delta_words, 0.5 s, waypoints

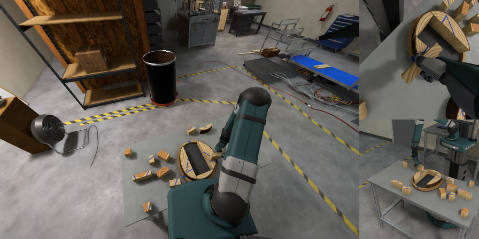R 339 858 430, 59 80 15, -77 60 -19, 0, tips 60 87 76, 23 52 77, 5 52 79. Base. Camera 976, 0 76 65, 100 0 0

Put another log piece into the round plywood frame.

R left 119 up 2 near 69 ccw 2t486504496i500501500m500501501 B500500500
